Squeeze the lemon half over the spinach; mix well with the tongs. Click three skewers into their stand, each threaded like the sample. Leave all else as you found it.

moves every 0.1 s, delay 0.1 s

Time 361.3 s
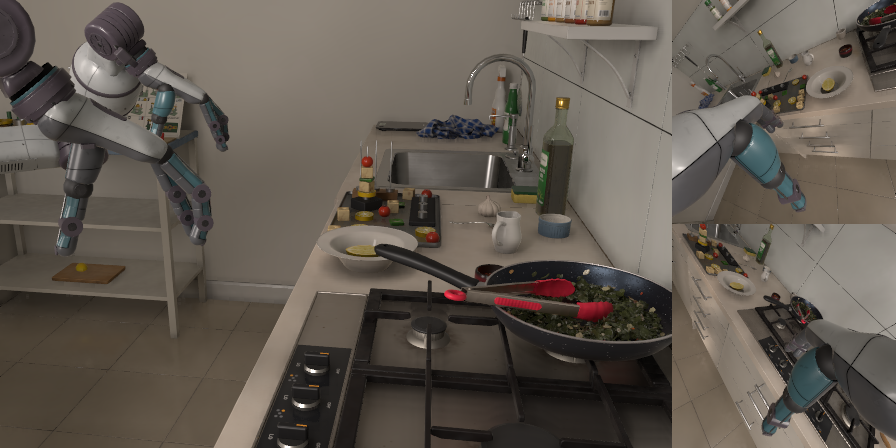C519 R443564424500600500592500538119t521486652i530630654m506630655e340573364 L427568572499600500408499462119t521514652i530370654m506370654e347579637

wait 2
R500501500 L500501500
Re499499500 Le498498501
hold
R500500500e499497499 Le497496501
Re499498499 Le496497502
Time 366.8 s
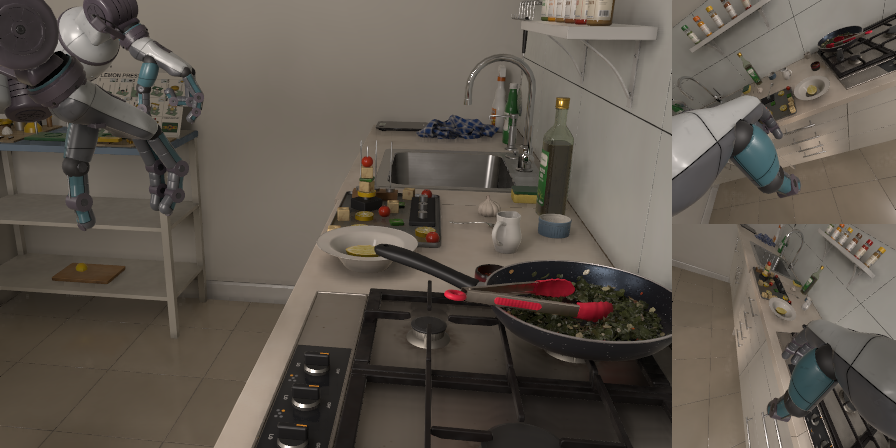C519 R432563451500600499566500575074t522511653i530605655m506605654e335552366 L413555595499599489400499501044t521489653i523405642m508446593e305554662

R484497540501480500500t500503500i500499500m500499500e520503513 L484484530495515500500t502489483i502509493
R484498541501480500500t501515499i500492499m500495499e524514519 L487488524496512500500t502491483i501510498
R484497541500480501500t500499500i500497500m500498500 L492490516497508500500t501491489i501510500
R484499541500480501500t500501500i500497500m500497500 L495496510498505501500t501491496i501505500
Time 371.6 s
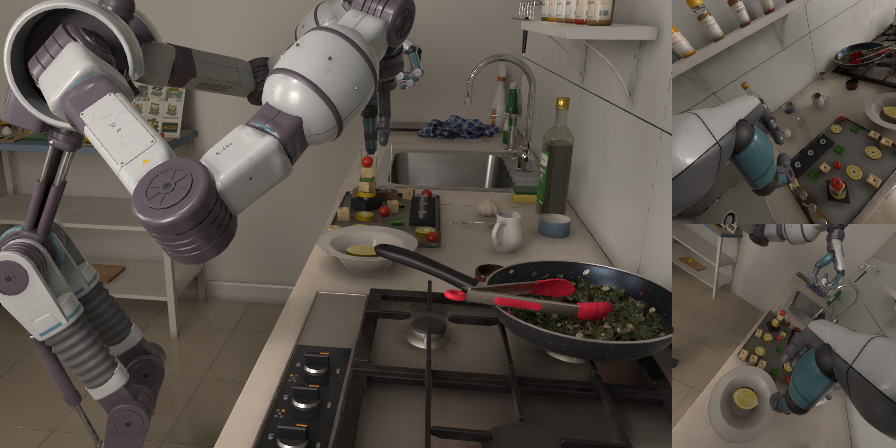C519 R520560547500600500516500599058t522519653i530597655m506598654e449568461 L540549653492598485410500545008t524462633i526422635m509446593e448553739

hold
hold
hold
hold
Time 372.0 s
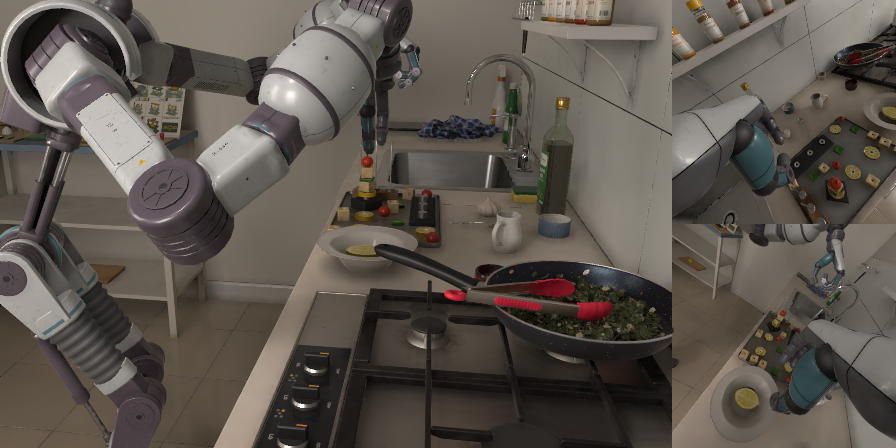C519 R519560547500600501516499599058t522519653i530597655m506598654e449568460 L540549653492599485410500545008t524462633i526422635m509446593e448553739

hold
hold
R499508500
R499519501
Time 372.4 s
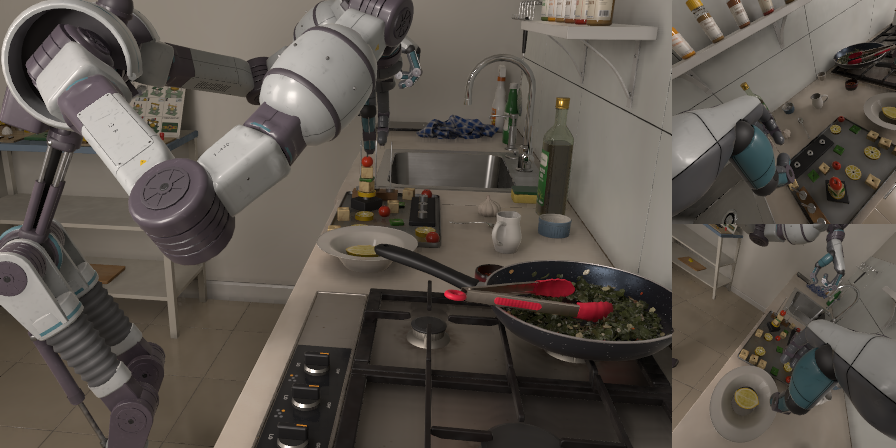C519 R519561547500600501516499599058t522519653i530597655m506598654e449568460 L540548653492599485410500545008t524462633i526422635m509446593e448553739

R499533502
R498543502500501500500
R497550502
R497550501
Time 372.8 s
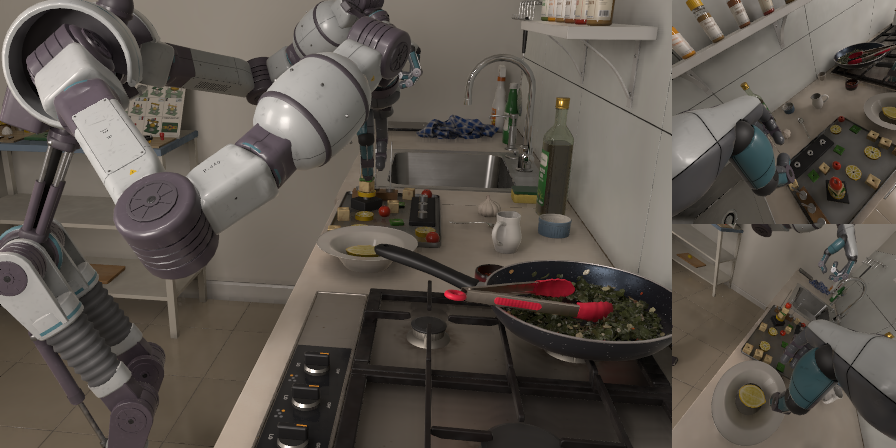C519 R518578548500600500517500599058t522519653i530597655m506598654e441574458 L540549653492599485410500545008t524462633i526422635m509446593e448553739

R497550502
R497547502500501500500
R498537502
R499524501
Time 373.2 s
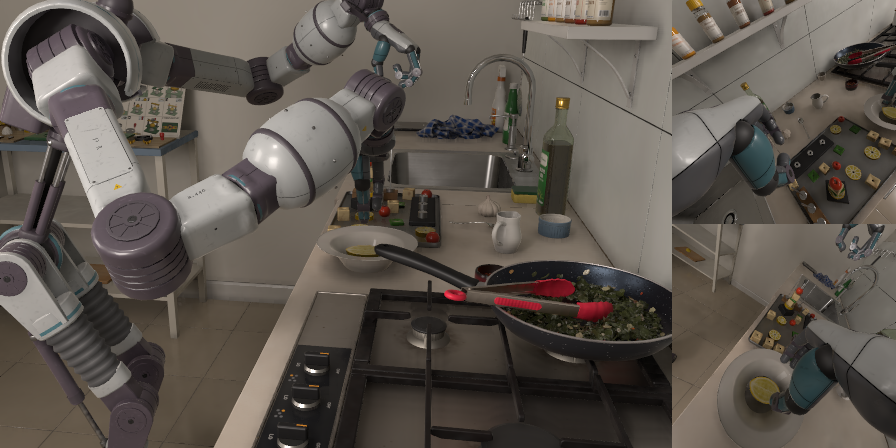C519 R517597548500600500518500598058t522519653i530597655m506598654e434581457 L540549653492599485410500545008t524462633i526422635m509446593e448553739

R499512500
hold
R500500500
hold
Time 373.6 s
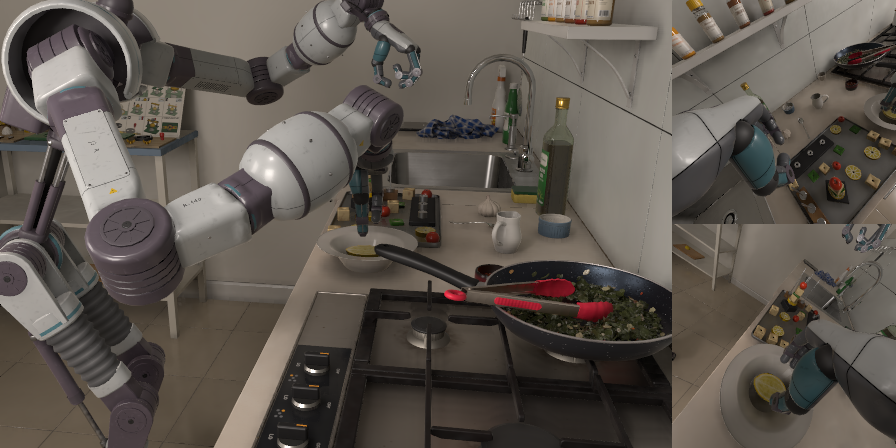C519 R517600548500600500518500598058t522519653i530597655m506598654e433581457 L540549653492599485410500545008t524462633i526422635m509446593e448553739

R500502500
R500509500500499500500
R499517500500497500500
R499525499500496500500
R499527499500496500500
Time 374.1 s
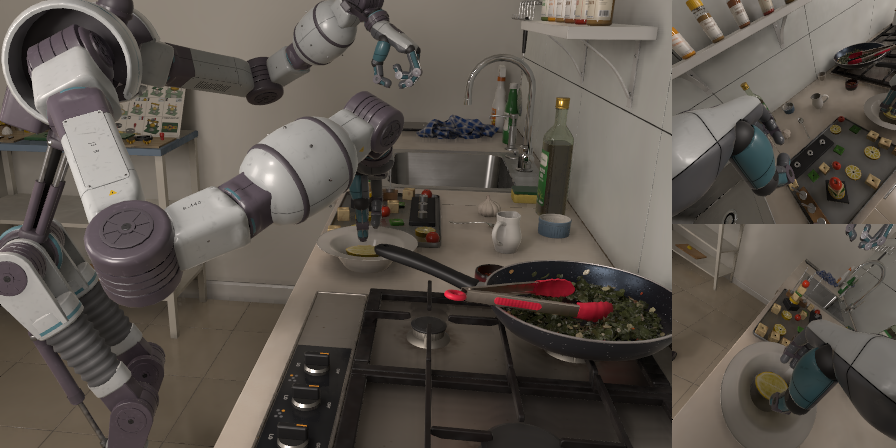C519 R517605548500600500515500599058t522519653i530597655m506598654e431583457 L540549653492599485410500545008t524462633i526422635m509446593e448553739

R499525500
R500519500
R500511500
R500506500
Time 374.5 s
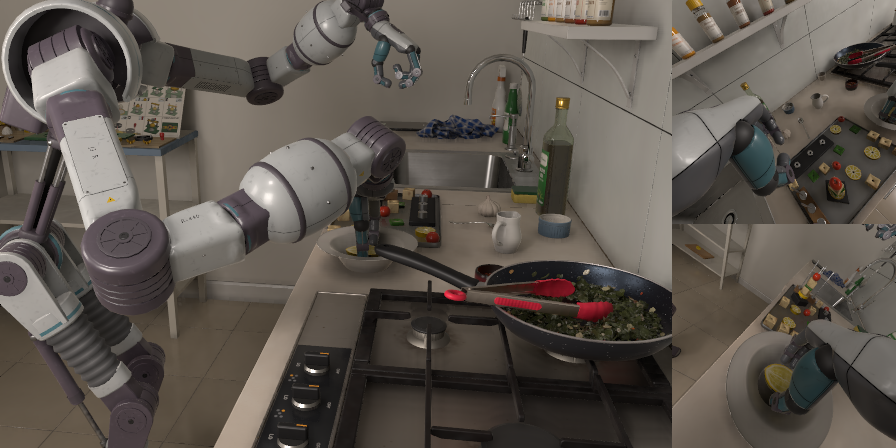C519 R516615548500600501512499599058t522519653i530597655m506596654e429586458 L540549653492599485410500545008t524462633i526422635m509446593e448553739

Rm500502501
Rm500503501
hold
Rt500503500i500496500m500497500
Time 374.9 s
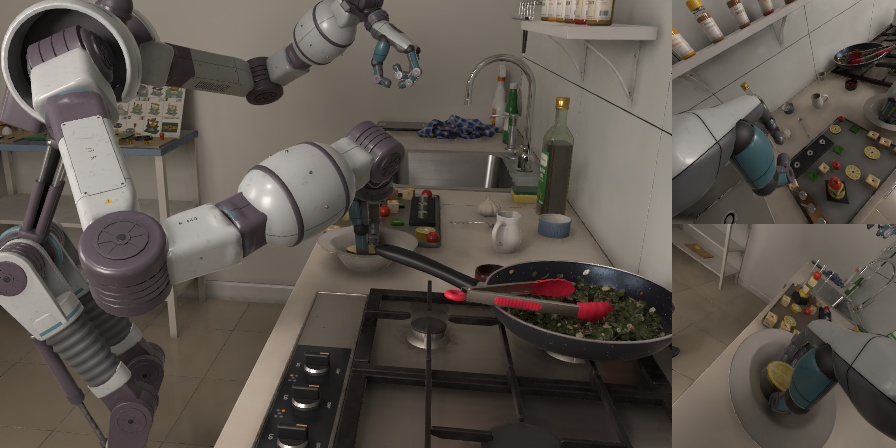C519 R516615548500600501512499599057t522519653i530597655m506596654e429586458 L540549653492599485410500545008t524462633i526422635m509446593e448553739

Rt500505500i500495500m500495500
Ri500495500m500495500
Rt500504500i500494500m500495500
R500501500t499504500i500494500m500495500
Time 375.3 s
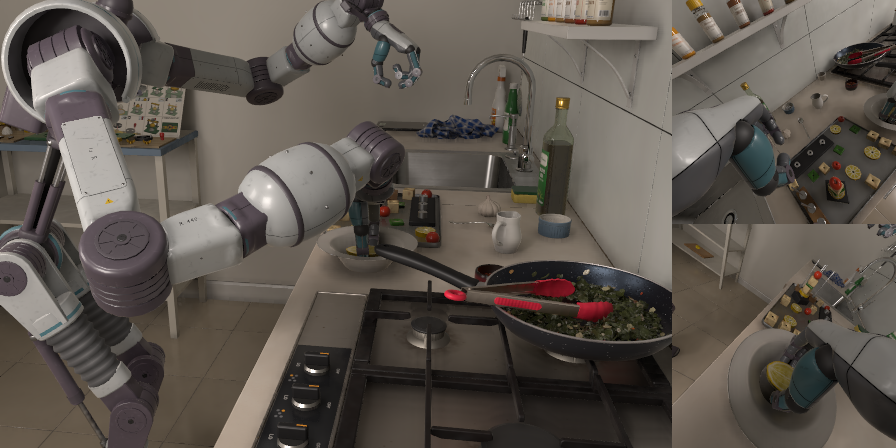C519 R516616548500600501512499599050t522522653i530592655m506591654e429586458 L540549653492599485410500545008t524462633i526422635m509446593e448553739

Ri500494500m500495500
Rt500501500i500493500m500494500
Rt500504499i500497499m500499499
Rt501509499i500495499m500497499
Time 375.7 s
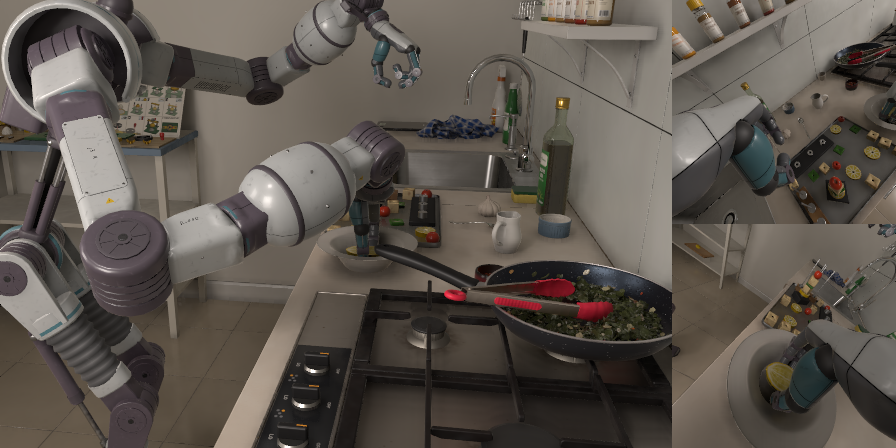C519 R516616548500600500512500599049t521519654i530589655m506588655e429586458 L540549653492599485410500545008t524462633i526422635m509446593e448553739

Rt501512499i500494499
hold
hold
hold
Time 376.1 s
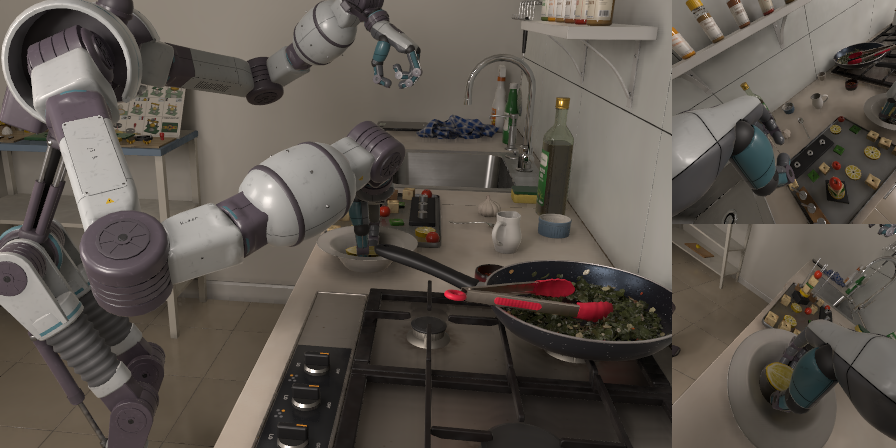C519 R516616548500600500512500599047t521521653i530589655m506589655e429586458 L540549653492599485410500545008t524462633i526422635m509446593e448553739

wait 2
R500500500
R500496500
R500490500
R502480497500500499500m500496499
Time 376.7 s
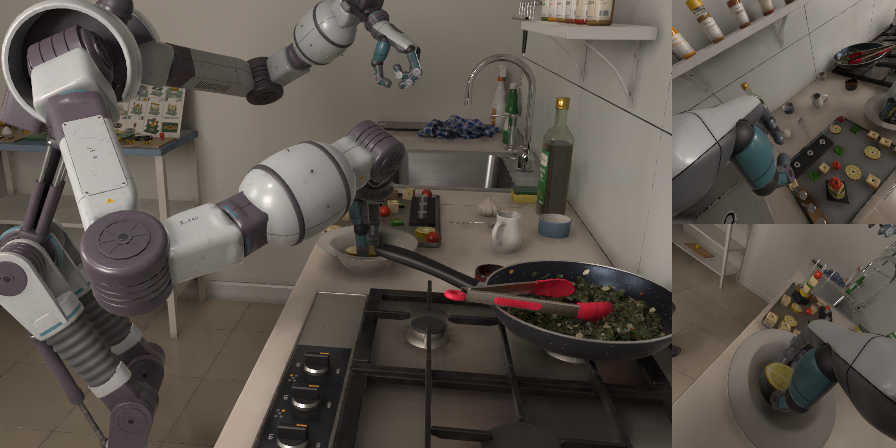C519 R516615548500600500512500599047t521522653i530589655m506589655e430586458 L540549653492599485410500545008t524462633i526422635m509446593e448553739

R505471494499501498500
R510465488499502497500
R515463482498502495500
R522464474498503493500
